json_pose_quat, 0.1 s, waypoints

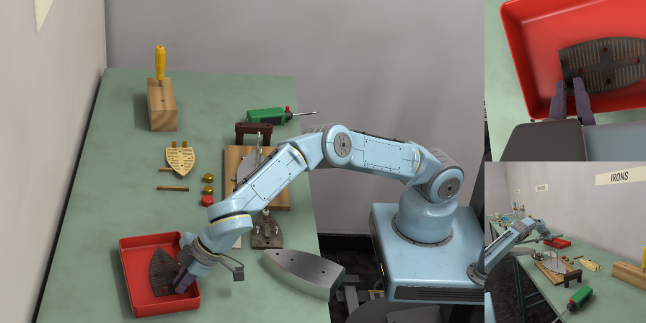R 697 430 24, 48 12 -87, 26 -97 1, 12. Base. Camera 660 1634 1165, -5 -83 -56, -100 2 6
{"arm": {"position": [0.697, 0.430, 0.024], "rotation": [0.028, -0.958, -0.126, -0.256], "gripper": 0.012}, "base": [0.000, 0.000, 0.000]}

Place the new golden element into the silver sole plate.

{"arm": {"position": [0.696, 0.415, 0.056], "rotation": [0.016, -0.966, -0.077, -0.245]}}
